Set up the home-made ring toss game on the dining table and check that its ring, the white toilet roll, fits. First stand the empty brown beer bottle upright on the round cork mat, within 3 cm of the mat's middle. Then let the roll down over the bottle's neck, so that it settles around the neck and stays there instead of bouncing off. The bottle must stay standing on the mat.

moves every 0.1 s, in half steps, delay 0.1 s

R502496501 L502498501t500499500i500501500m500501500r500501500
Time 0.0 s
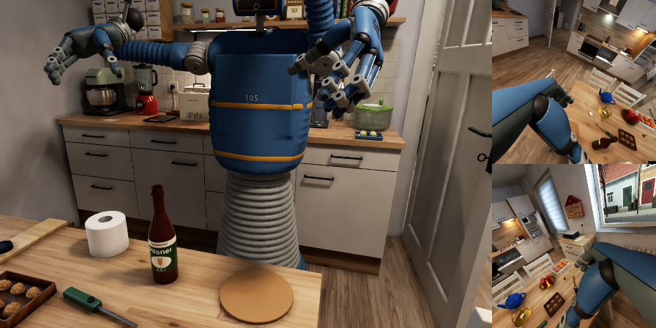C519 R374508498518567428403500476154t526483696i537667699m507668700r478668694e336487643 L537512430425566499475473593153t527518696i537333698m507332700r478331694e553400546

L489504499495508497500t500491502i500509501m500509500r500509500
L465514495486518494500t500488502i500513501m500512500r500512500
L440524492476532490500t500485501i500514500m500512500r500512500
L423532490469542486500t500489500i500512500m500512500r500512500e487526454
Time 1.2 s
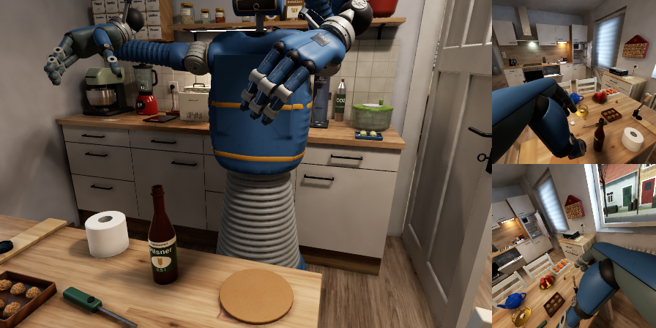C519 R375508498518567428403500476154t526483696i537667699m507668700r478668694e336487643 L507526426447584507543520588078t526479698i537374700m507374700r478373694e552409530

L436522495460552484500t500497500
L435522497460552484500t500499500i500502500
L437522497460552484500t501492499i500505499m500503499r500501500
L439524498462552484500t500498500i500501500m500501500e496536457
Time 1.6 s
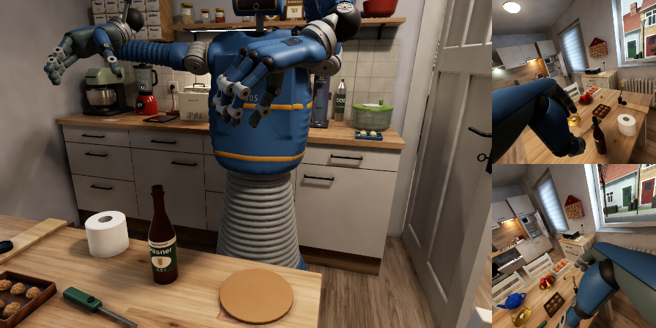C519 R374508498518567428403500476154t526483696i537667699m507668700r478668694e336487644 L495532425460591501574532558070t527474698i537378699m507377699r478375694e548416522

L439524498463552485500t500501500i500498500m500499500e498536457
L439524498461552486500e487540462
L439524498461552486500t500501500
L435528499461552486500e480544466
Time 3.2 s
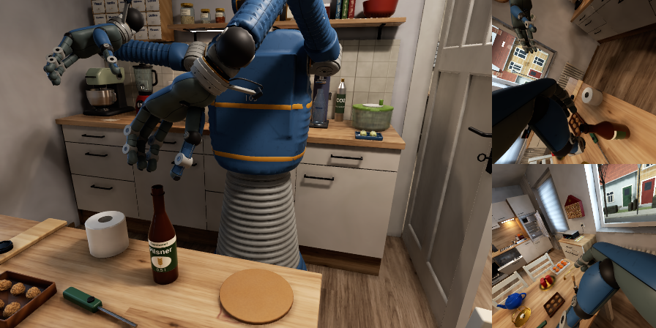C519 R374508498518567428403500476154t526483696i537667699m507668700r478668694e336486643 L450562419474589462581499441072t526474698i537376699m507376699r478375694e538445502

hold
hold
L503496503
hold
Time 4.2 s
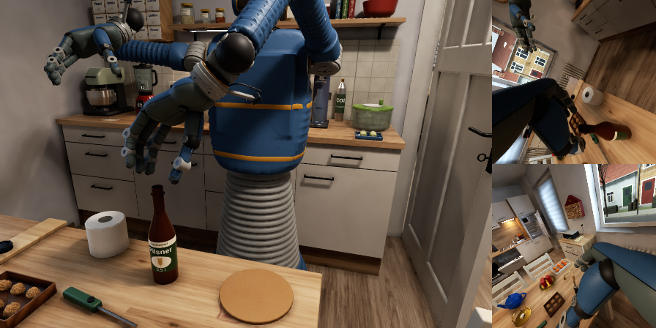C519 R375508498518567428403500476154t526483696i537667699m507668700r478668694e336486643 L450562420473588462581500442072t526474698i537376699m507376699r478375694e539445502

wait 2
L496516495t500493500i500506500m500506500r500507500
L492534488t500488500i500511500m500512500r500512500
L490558486t500489500i500511500m500512500r500512500
L492568488t500501500i500499500m500499500r500505500
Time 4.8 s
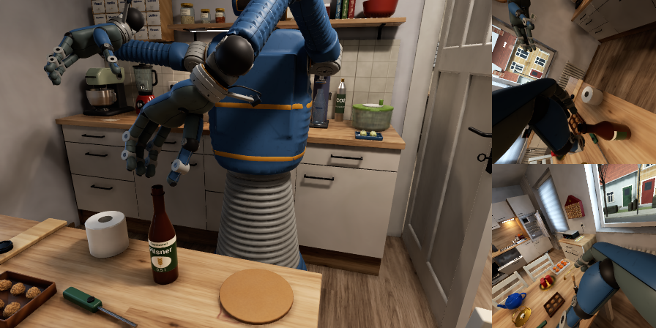C519 R375508498518567428403500476154t526483696i537667699m507668700r478668694e336486643 L450565419473589462581500442059t527468698i537382699m507382699r478382694e538447500

L496568495t500495499i500503500m500501500r500504500
L502560499t500499500m500504500
L505546503t500497500m500505500e489546484
L505536503t500501500i500499500m499500500
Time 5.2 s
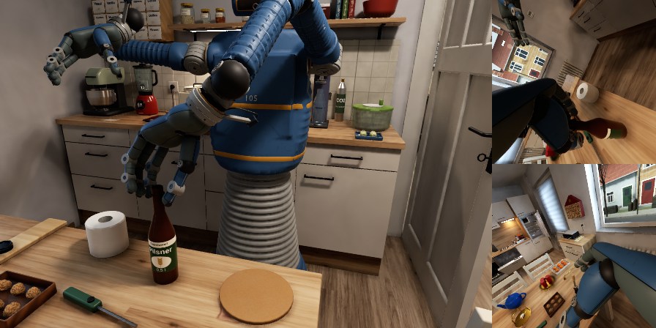C519 R375508498518567428403500476154t526483696i537667699m507668700r478668694e336486643 L448577417473589462581500442048t527462698i537388699m507388699r478390694e537456496

L503520503t501490498i500505499m500502499
Lt500498500i500502500m500502500
Lt500495500i500503500m500502500
Lt501487498i500507499m500505499
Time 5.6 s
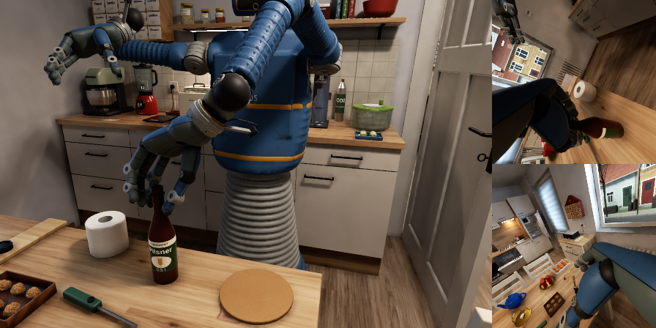C519 R375508498518567428403500476154t526483696i537667699m507668700r478668694e336486643 L448582417473588462581500442039t527457697i537392699m507391699r478390694e537459495

Lt500499500i500501500m500501500
Lt499505501i500501501m500502501r500504500
Li500501501m500503501r500505500
Li500504500m500504500r500505500
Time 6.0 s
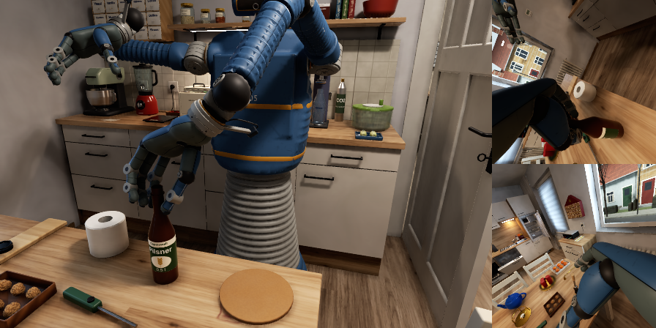C519 R375508498518567428403500476154t526483696i537667699m507668700r478668694e336486643 L448582417473588462581500442035t527455697i537394699m507393699r478392694e537459495

Li500505500m500505500r500505500
Li500504500m500505500r500505500
Li500504500m500505500r500505500
Li500505500m500505500r500505500
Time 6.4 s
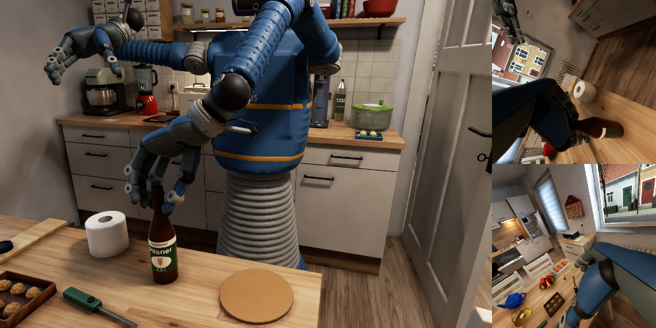C519 R375508498518567428403500476154t526483696i537667699m507668700r478668694e336486643 L448582417473588462581500442032t526458698i537400700m507400700r478399694e537459495

Li500505500m500505500r500505500
Li500505500m500505500r500505500
Li501500500m500505500r500505500
Li500499500m500505500r500505500
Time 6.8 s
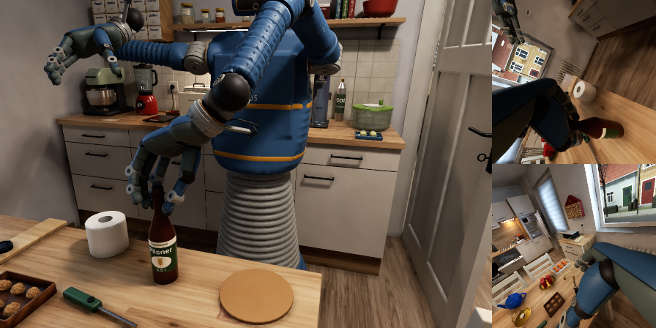C519 R375508498518567428403500476154t526483696i537667699m507668700r478668694e336486643 L448582417473588462581500442026t526458698i537405700m507406700r478405694e537459495

Li500498500m500505500r500505500
Lm500505500r500505500
Lm500505500r500505500
Lt500493499i500503499m500500499r500501500
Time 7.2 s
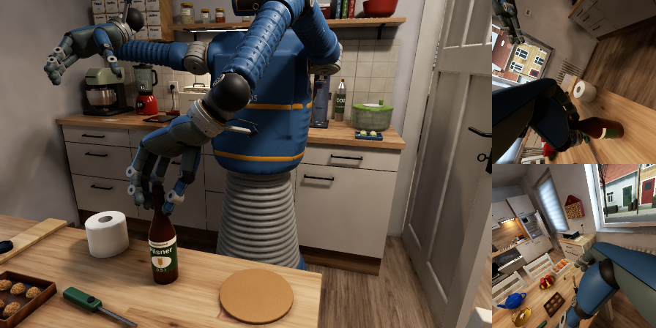C519 R375508498518567428403500476154t526483696i537667699m507668700r478668694e336486643 L448582417473588462581500442024t526458698i537404700m507412700r478412694e537459495

Lt501486498i500507498m500501498
Lt502480496i500511497m500503498r499500500
Lt501488498i500509498r500501500
Lt501489498i499510498m501505499r500502500
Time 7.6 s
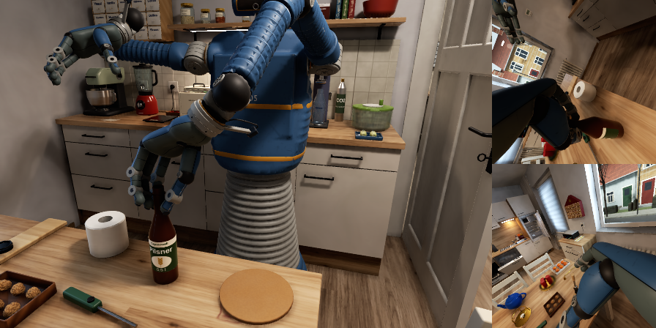C519 R375508498518567428403500476154t526483696i537667699m507668700r478668694e336486643 L448582417473588462581500442016t527452698i537405700m507414699r478414694e537459495

Li499510497
Lt501487497
L505486503i500510497
L503472503t501486496
L502452501
L502434501t501484496i499511496m500504498
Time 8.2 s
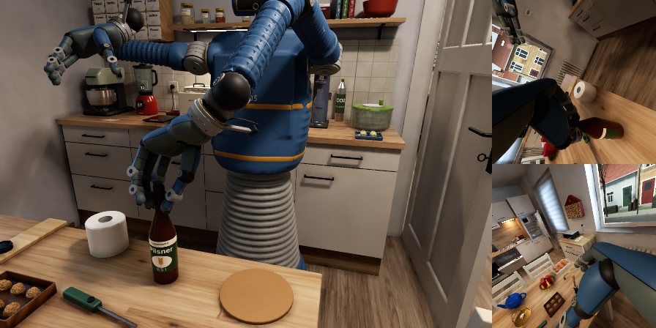C519 R374508498518567428403500476154t526483696i537667699m507668700r478668694e336486643 L448581417473588462581500442016t527452698i537406700m507414700r478415694e537458495

L504424501t501483495i499513495m500505497
L505428503
L503448503
Le485510504
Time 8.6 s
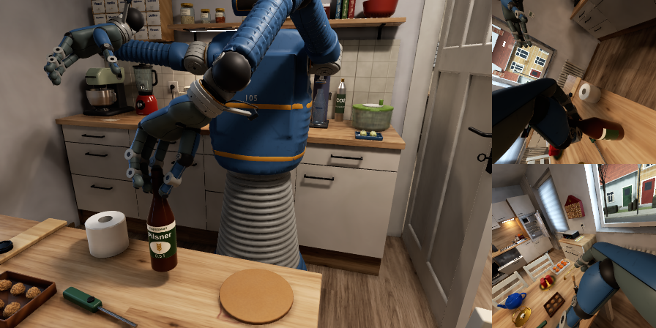C519 R375508498518567428403500476154t526483696i537667699m507668700r478668694e336486644 L448569417473588462581500442015t527451697i537406700m507415699r478415694e538450499

hold
hold
L502494501
L507492502
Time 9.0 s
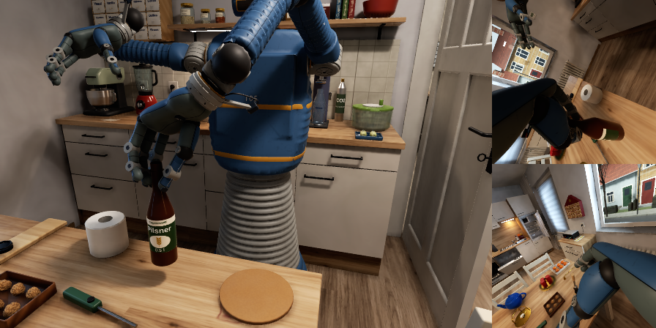C519 R374508498518567428403500476154t526483696i537667699m507668700r478668694e336487643 L448568417473588462581500442015t527451697i537406700m507415699r478415694e537451499

L524480497500498500500
L545470492500494500500
L570462483500492500500
L587460478501490502500
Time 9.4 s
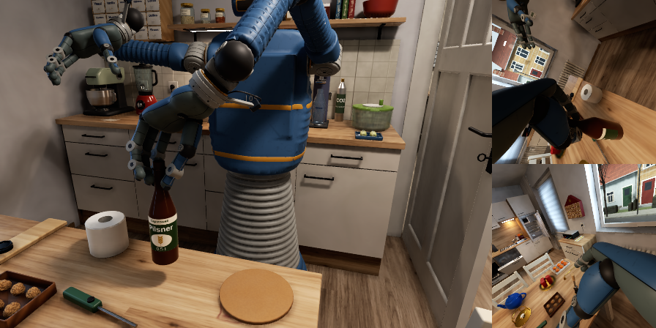C519 R374508498518567428403500476154t526483696i537667699m507668700r478668694e336487643 L451566416474588461582500443015t527451697i537405700m507415699r478415694e539448499

L603466474502488501500e545480490
L614474470504484501500e547482489
L620484469504482499500e546488487
L620492469504482499500e551492488
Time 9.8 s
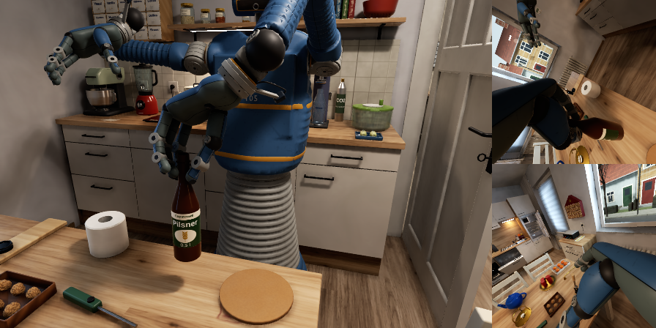C519 R375508498518567428403500476154t526483696i537667699m507668700r478668694e336486644 L468560411475588460586501449015t527451697i537405700m507415699r478415694e549441499

L622502468502482499500e550500484
L620510469502482499500
L610528471501484498500
L595544476503486497500
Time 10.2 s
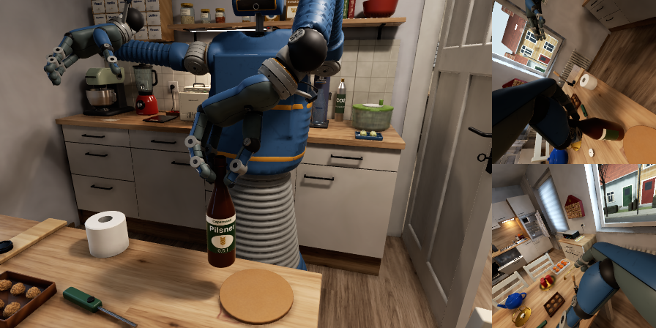C519 R375508498518567428403500476154t526483696i537667699m507668700r478668694e336487644 L489561405479589459591502459015t527451697i537406700m507415699r478415694e561438497

L572558482501490498500
L553560487
L534554495499496498500e505544472
L520540499e496538478
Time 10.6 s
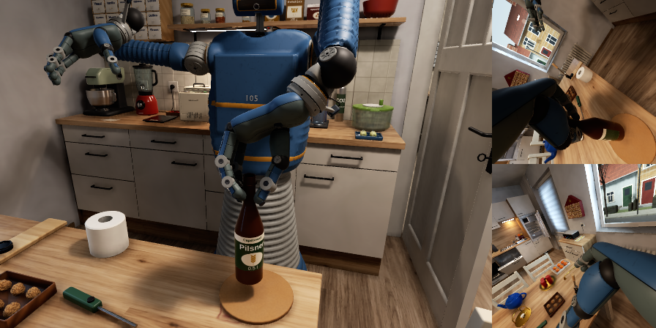C519 R375508498518567428403500476154t526483696i537667699m507668700r478668694e336487644 L503570401483589459594502466015t527451697i537406700m507415699r478415694e569442493

L511522501e489530484
Le489520491
hold
hold
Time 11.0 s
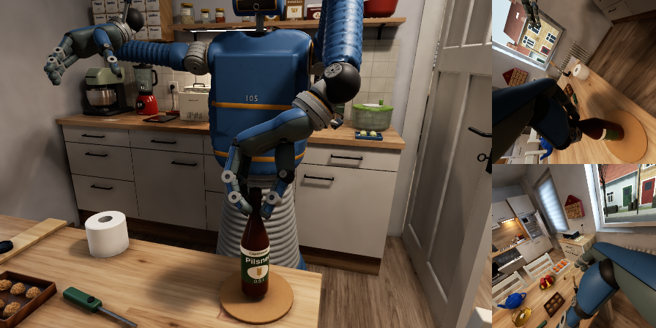C519 R374508498518567428403500476154t526483696i537667699m507668700r478668694e336487644 L505577400483589459594502466015t527451697i537405700m507415699r478415694e570445491

hold
hold
L503500503
L503504503
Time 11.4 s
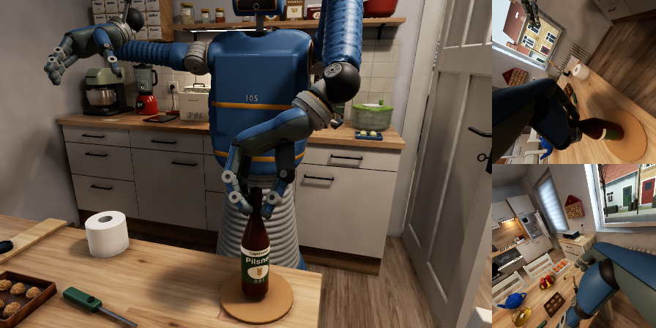C519 R375508498518567428403500476154t526483696i537667699m507668700r478668694e336487644 L506577400484590458594502466015t527451697i537405700m507415699r478415694e569445491

L503508503m500503499
L502508501
L502510501
L503510503
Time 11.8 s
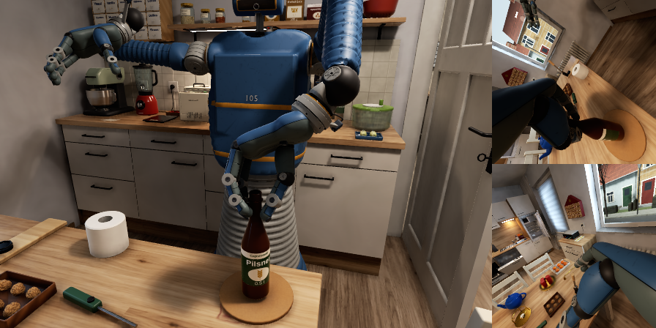C519 R375508498518567428403500476154t526483696i537667699m507668700r478668694e336487644 L506578400484590458594501466015t527451697i537405700m507414699r478415694e570446490

L503510503
L503494503
hold
hold
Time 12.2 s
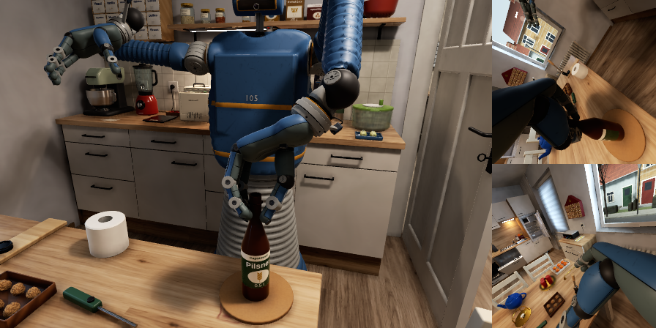C519 R375508498518567428403500476154t526483696i537667699m507668700r478668694e336487644 L506580400484589458594502466015t526451697i537406700m507414699r478415694e570447490

hold
hold
hold
L503498503t501486496i500512496
Lt501494499i500505499m500502499
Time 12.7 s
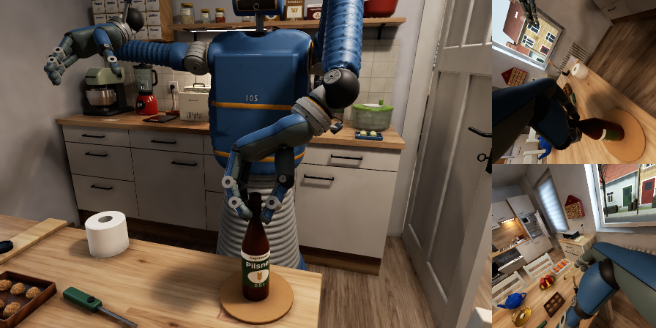C519 R375508498518567428403500476154t526483696i537667699m507668700r478668694e336487644 L506580400484590458594502466015t526451697i537405700m507414699r478415694e570447490

Lt500501500i500499500m500499500
Lt500502500i499498500m500498500r500498500
Lt500502500i500497500m500497500r500496500
L502498501t500503500i500496500m500496500r500495500
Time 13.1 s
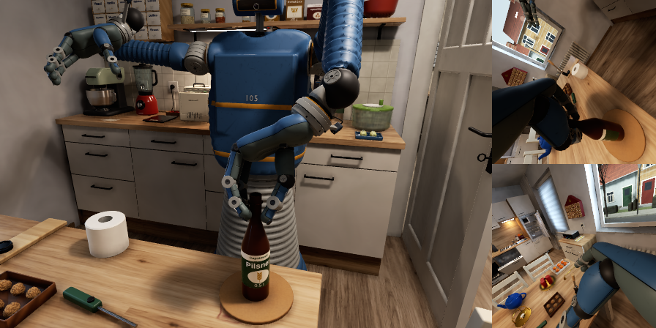C519 R375508498518567428403500476154t526483696i537667699m507668700r478668694e336487644 L506580400484589458594502466020t526454697i537404700m507413700r478414694e570447490

Lt501510500i500490500m500486500r501490499
Lt501514500i500489500m501486499r500484499
Lt501510500m500485500
Lt500500501i500496500m500490501r499487501
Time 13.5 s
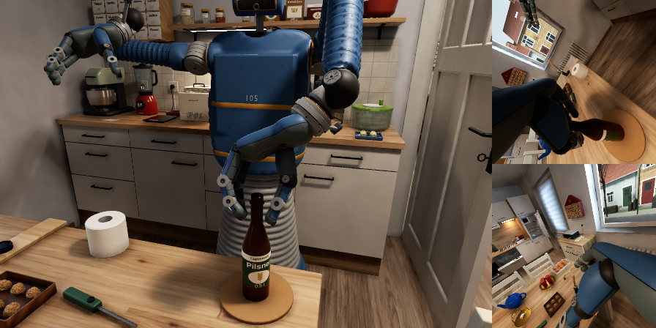C519 R375508498518567428403500476154t526483696i537667699m507668700r478668694e336487644 L505580400484590458594502466044t526466698i537392700m507398699r478399693e570447490

Li500498500m500493501r500491501
L502486501t500504500i500490500m500488500r500486501
L505474503t500515500i500482500m500482500r500484500
L505458505i500483500m500483500r500484500
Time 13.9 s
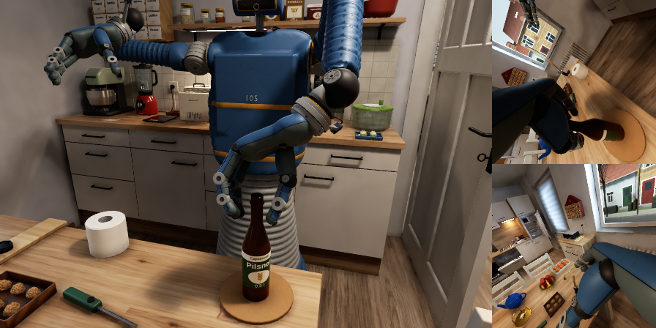C519 R375508498518567428403500476154t526483696i537667699m507668700r478668694e336487644 L505579400484589458594502466058t526468698i537384700m507384700r478383694e570447490

L506446507t500509500r500489500
L505432509e488472518
L506422513e486466523
L509422516e488464524
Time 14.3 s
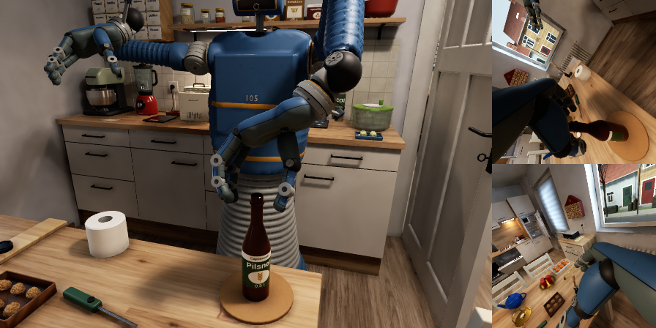C519 R375508498518567428403500476154t526483696i537667699m507668700r478668694e336487644 L506568401483589458594502466083t526480698i537371700m507370700r478370694e571439494

L511430518e490468524
L508452514e491484513
Le490500501
hold
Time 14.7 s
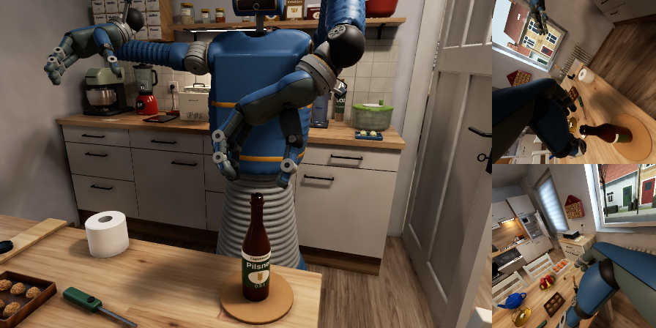C519 R375508498518567428403500476154t526483696i537667699m507668700r478668694e336487644 L507558404484589458594502467083t526480698i537371700m507370700r478369694e571433499

hold
hold
R508518492500488508500t500502501i500498501m500498500r500498500 L526496497501498502500
R515542479499476519500t500504501i500496501m500495500r500495500 L553496489501496502500
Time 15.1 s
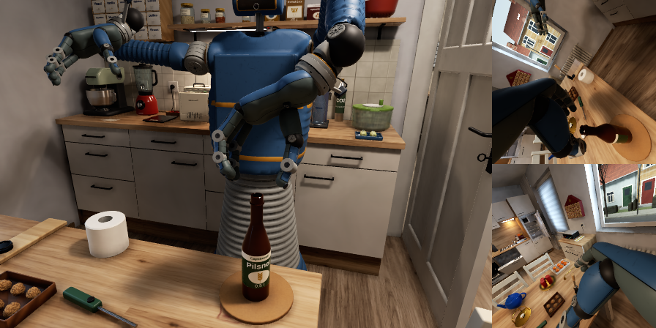C519 R375508497518567428403500475154t526483696i537667699m507668700r478668694e336487644 L507559403484590459594502466083t526480698i537371700m507370700r478369694e571433499

R520566467500464529500m500495500r500495500 L581496479500492500500e532514487
R524576460498456538500t500506501i500494500m500495500r500495500 L598498473500490500500e536516486
R524578460499450542500t500503501i500498500m501500500r500496500 L608498470500488500500e539516485
R523576464499448542500t500508502i500497501m500499500 L614498470500486500500e546516485
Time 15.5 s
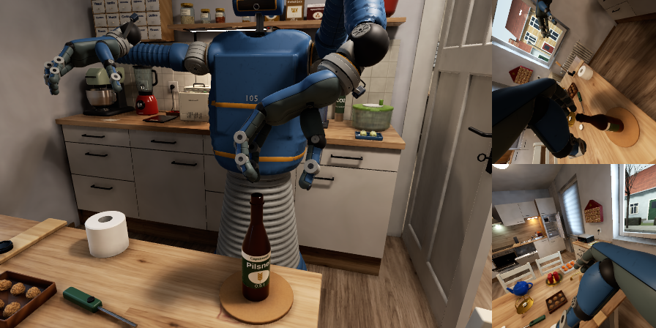C519 R378520491521572433413483454145t527489698i537659700m507662700r478662694e336491645 L521558399485589458596502471084t526480698i537370700m507370700r478369694e577433498

R520570467499448542500t500501500i500499500m500497500 L618498469500486500500e546516485
R521566469497448540500t500504501i500496501m500498500 L620498469500484500500e544518486
R519562470497448540500t500509502i500494501m500497501 L622498468500484500500e542520486
R519562470497448540500t500514502i500492501m500496500 L620500469499482498500
